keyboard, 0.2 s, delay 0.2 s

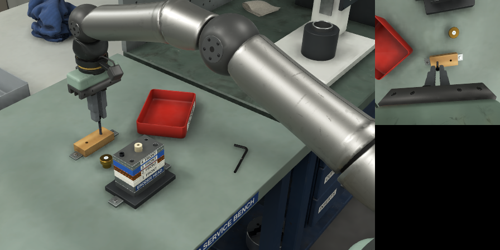R -203 664 987, 0 100 0, -69 0 -73, 10. Camera 741, 0 58 82, 100 0 0

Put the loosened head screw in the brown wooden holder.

> z10
